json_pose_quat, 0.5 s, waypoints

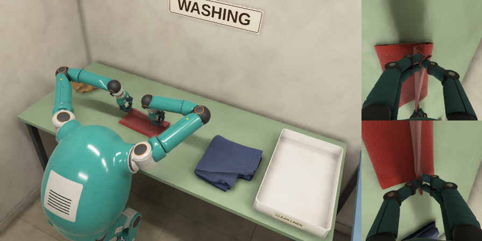R 483 -94 82, 45 -3 -89, 89 -6 45, 0, tips 0 -10 146, 12 7 148, -12 7 147. L 501 126 83, 44 -4 -90, 89 -7 44, 0, tips 0 8 145, 12 -7 146, -12 -8 146. Base. Camera -719 -786 1297, 68 32 -66, 45 -89 3
{"right": {"position": [0.483, -0.094, 0.082], "rotation": [0.168, 0.711, 0.664, 0.158], "gripper": 0.000, "thumb": [0.000, -0.010, 0.146], "index": [0.012, 0.007, 0.148], "middle": [-0.012, 0.007, 0.147]}, "left": {"position": [0.501, 0.126, 0.083], "rotation": [0.169, 0.715, 0.661, 0.151], "gripper": 0.000, "thumb": [0.000, 0.008, 0.145], "index": [0.012, -0.007, 0.146], "middle": [-0.012, -0.008, 0.146]}, "base": [0.000, 0.000, 0.000]}

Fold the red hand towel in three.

{"right": {"position": [0.456, -0.095, 0.044], "rotation": [0.195, 0.705, 0.658, 0.180], "thumb": [0.000, 0.006, 0.139], "index": [0.012, -0.007, 0.142], "middle": [-0.012, -0.006, 0.141]}, "left": {"position": [0.473, 0.127, 0.045], "rotation": [0.196, 0.708, 0.655, 0.175], "thumb": [0.000, -0.007, 0.138], "index": [0.012, 0.004, 0.141], "middle": [-0.012, 0.002, 0.142]}}
